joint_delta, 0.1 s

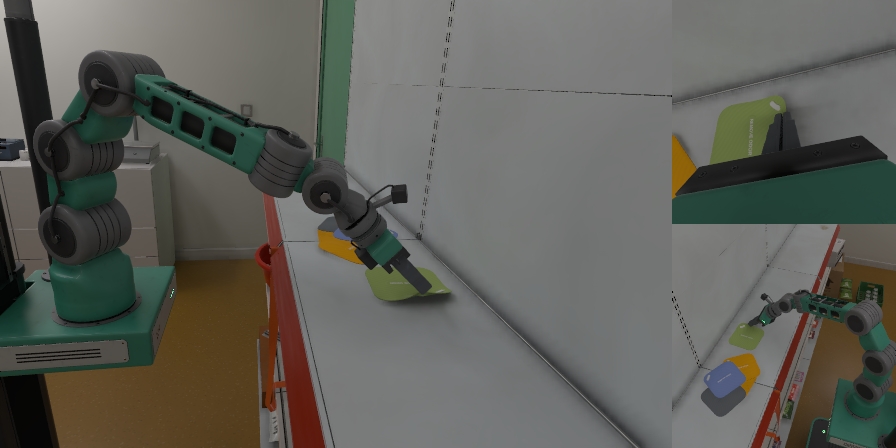R joints 30 5 26 85 -22 21 -13, 671 -205 1085, 72 1 -70, 0 -100 -1, 2. Torso joints 537. Camera 368 -813 1417, 21 92 -33, 98 -20 6

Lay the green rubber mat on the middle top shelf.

R504506507502501486492529
